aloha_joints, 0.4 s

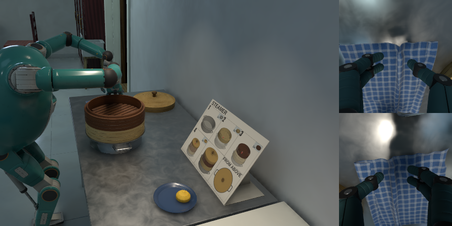R joints 108 28 -80 84 -91 83 84, 480 52 77, 0 0 -100, -100 7 0, 44, tips 0 -31 145, 12 30 146, -12 30 146. L joints 95 83 -83 103 -86 74 38, 492 333 78, 0 1 -100, 100 -7 0, 44, tips 0 31 145, 12 -30 146, -12 -30 146. Torso joints 419. Base. Camera 196 -1496 764, 35 84 -42, 93 -36 6
[1.660, 1.442, -1.444, 1.798, -1.507, 1.289, 0.661, 0.35, 0.000, 0.031, 0.145, 0.012, -0.030, 0.146, -0.012, -0.030, 0.146, 1.878, 0.481, -1.405, 1.472, -1.596, 1.445, 1.462, 0.35, 0.000, -0.031, 0.145, 0.012, 0.030, 0.146, -0.012, 0.030, 0.146, 0.419, 0.000, 0.000, 0.000]

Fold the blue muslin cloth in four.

[1.576, 1.394, -1.469, 1.783, -1.577, 1.201, 0.713, 0.35, 0.000, 0.031, 0.145, 0.012, -0.030, 0.146, -0.012, -0.030, 0.146, 1.811, 0.433, -1.450, 1.406, -1.658, 1.379, 1.417, 0.35, 0.000, -0.031, 0.145, 0.012, 0.030, 0.146, -0.012, 0.030, 0.146, 0.418, 0.000, 0.000, 0.000]
